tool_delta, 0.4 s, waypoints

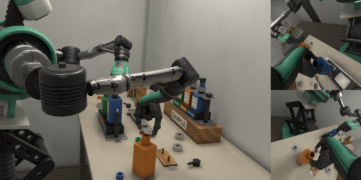R 57 332 760, 0 100 -1, -73 1 69, 28, tips 15 18 124, 15 76 125, 6 44 74, -10 40 66, -22 39 59. L -65 314 1065, 0 100 1, 5 -1 100, 11, tips 15 -29 124, 16 -65 125, 7 -45 63, -10 -43 56, -22 -42 51. Base. Camera 1293, 2 27 96, 100 -6 0

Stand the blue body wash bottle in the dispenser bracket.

R500500500t500500500m499500500r500500499l501501500 L501500507500502498489t501489497i501510497m500500500r500500500l500500500 B500500500
